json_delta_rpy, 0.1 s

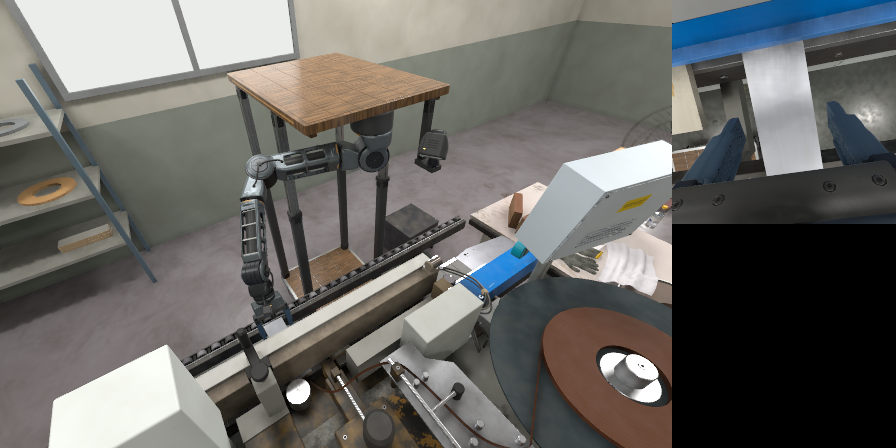R 531 -551 63, 39 0 -92, 0 -100 0, 85. Camera 1133 -638 985, -67 38 -64, 53 85 -5

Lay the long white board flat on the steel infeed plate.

{"arm": {"position": {"x": 3.7, "y": 0.4, "z": -7.9}, "rotation": {"roll": 0.0, "pitch": 0.2, "yaw": 0.0}}}
